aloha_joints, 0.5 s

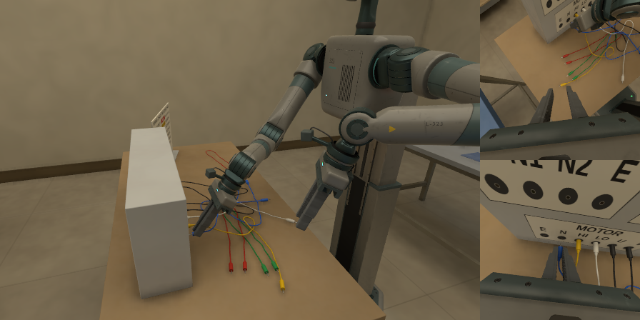R joints 41 -14 -53 62 -4 -77 55, 714 160 78, 58 0 -82, 0 -100 0, 11. L joints 68 83 -81 126 76 -62 15, 495 412 246, 30 -18 -94, -50 -86 1, 34. Torso joints 906. Base. Camera 826 902 646, -30 -87 -40, -95 32 1
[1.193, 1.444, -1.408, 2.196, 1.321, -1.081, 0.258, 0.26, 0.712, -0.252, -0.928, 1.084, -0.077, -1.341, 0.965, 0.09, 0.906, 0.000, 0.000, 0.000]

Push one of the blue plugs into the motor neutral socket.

[1.193, 1.444, -1.408, 2.195, 1.321, -1.081, 0.258, 0.26, 0.731, -0.260, -0.918, 1.042, -0.069, -1.318, 0.958, 0.00, 0.906, 0.000, 0.000, 0.000]
